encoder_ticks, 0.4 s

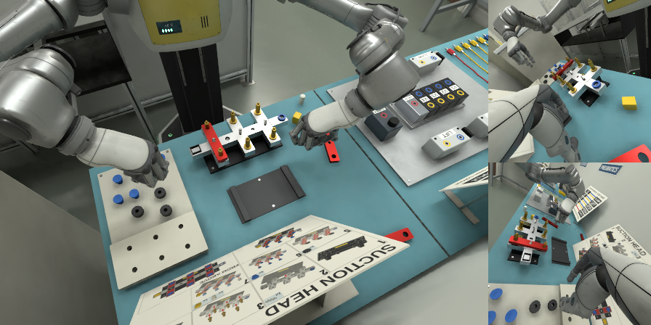R joints 66 61 -44 115 96 -70 -4, 607 -145 153, 0 0 -100, 34 94 0, 18, tips 15 27 134, 17 75 135, 7 47 80, -11 44 71. L joints 45 61 -26 111 107 -85 -42, 566 247 70, 1 -1 -100, 9 100 -1, 29, tips 15 -19 122, 17 -82 123, 7 -47 80, -11 -43 71. Torso joints 629. Base. Camera 911 -21 642, -50 13 -86, 25 97 0
2803,2745,1545,3358,3138,1249,2004,18,15,27,134,17,75,135,7,47,80,-11,44,71,2564,2743,1752,3313,3260,1080,1570,29,15,-19,122,17,-82,123,7,-47,80,-11,-43,71,629,0,0,2048

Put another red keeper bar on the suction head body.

2804,2744,1545,3358,3138,1249,2004,18,14,27,134,17,75,135,7,47,80,-11,43,71,2502,2786,1780,3259,3299,1039,1423,29,15,-20,122,17,-82,123,7,-47,80,-11,-44,71,629,0,0,2048
